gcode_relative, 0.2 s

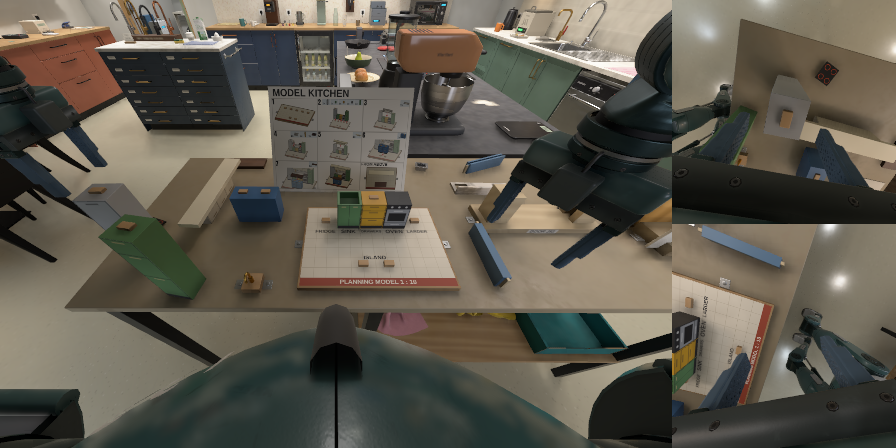R 310 -264 231, 1 0 -100, -86 -51 -1, 82. L 438 447 242, 0 1 -100, 100 2 0, 78. Base. Head 0 47. Camera 109 0 466, 68 0 -73, 0 -100 0

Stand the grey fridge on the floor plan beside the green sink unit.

T1 G91 G1 X-0.5 Y-0.1 Z0.2 A0.0 B-0.1 C-0.3 S81.6
